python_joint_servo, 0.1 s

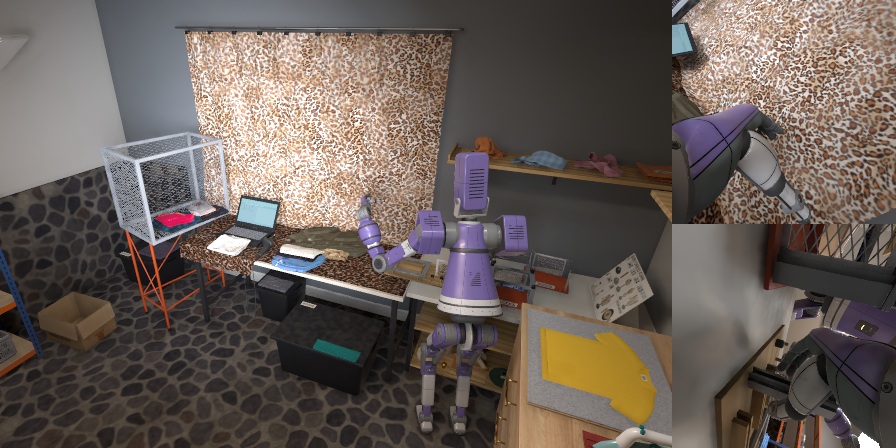R joints 77 35 -80 45 -42 96 -22, 444 -149 56, 14 90 -42, -99 14 -3, 44, tips 15 17 125, 24 76 126, 6 77 126, -10 40 66. L joints 45 33 34 105 68 -60 61, 559 412 458, 67 -74 -2, -74 -67 0, 96, tips 15 12 123, 21 -106 124, 4 -106 125, -13 -107 122. Torso joints 433. Base. Camera -1641 557 1340, 90 4 -43, 4 -100 1
right.servo_j([1.338, 0.614, -1.395, 0.781, -0.737, 1.672, -0.390])
right.gripper.move(0.044)
right.move_thumb(0.015, 0.017, 0.125)
right.move_index(0.024, 0.076, 0.126)
right.move_middle(0.006, 0.077, 0.126)
right.move_ring(-0.010, 0.040, 0.066)
left.servo_j([0.793, 0.578, 0.598, 1.830, 1.190, -1.053, 1.057])
left.gripper.move(0.096)
left.move_thumb(0.015, 0.012, 0.123)
left.move_index(0.021, -0.106, 0.124)
left.move_middle(0.004, -0.106, 0.125)
left.move_ring(-0.013, -0.107, 0.122)
torso.move(0.433)
base.move(0.000, 0.000, 0.000)

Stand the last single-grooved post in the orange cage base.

right.servo_j([1.341, 0.631, -1.392, 0.814, -0.735, 1.665, -0.373])
right.move_ring(-0.010, 0.041, 0.066)
